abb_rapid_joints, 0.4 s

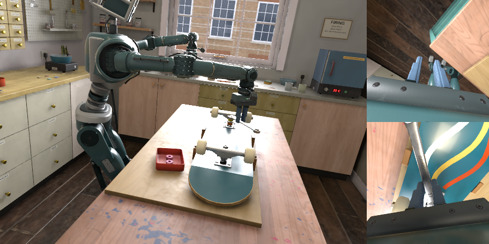R joints 96 40 -103 54 -81 85 -89, 597 -364 124, 0 0 -100, -98 -20 0, 18. L joints 100 51 -86 80 -85 103 -147, 520 329 232, -1 0 -100, 5 -100 0, 26. Torso joints 417. Base. Camera 48 -1445 492, 24 91 -32, 97 -22 10
T_ROB_R: MoveAbsJ [95.9,39.8,-102.9,53.6,-80.8,85.3,-88.8], vmax, fine, tool0;
T_ROB_R: g_MoveTo 18.0;
T_ROB_L: MoveAbsJ [100.3,50.9,-85.8,80.0,-85.5,103.5,-147.3], vmax, fine, tool0;
T_ROB_L: g_MoveTo 25.9;
Set_torso [416.7];
Set_base [0.0,0.0,0.0];

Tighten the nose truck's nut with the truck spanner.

T_ROB_R: MoveAbsJ [98.0,44.5,-105.3,62.0,-80.1,84.5,-67.3], vmax, fine, tool0;
T_ROB_R: g_MoveTo 0.0;
T_ROB_L: MoveAbsJ [100.3,51.1,-85.8,80.4,-85.5,103.3,-147.2], vmax, fine, tool0;
Set_torso [417.9];
Set_base [-0.1,-0.1,0.0];
